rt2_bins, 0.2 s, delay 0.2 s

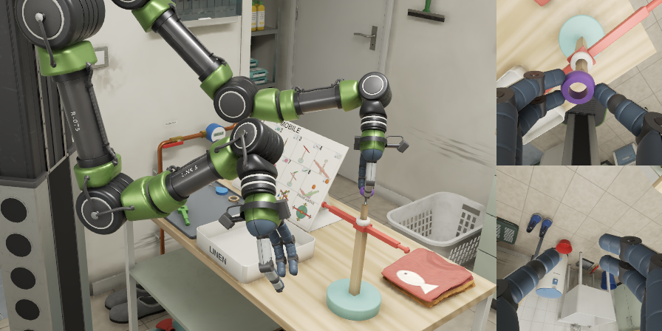R 514 -377 376, 35 -15 -93, 19 98 -9, 38, tips 0 -28 145, 12 27 147, -12 27 146. L 686 83 341, 1 2 -100, 1 -100 -2, 26, tips 0 22 145, 12 -22 146, -12 -21 146. Base. Camera 549 -1253 964, -11 91 -40, 99 13 3

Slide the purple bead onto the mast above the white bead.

0 128 128 128 128 128 128 178 128 128 128 128 128 128 128 128 128 128 128 128 128 128 128 232 128 128 128 128 128 128 128 128 128 128 128 128
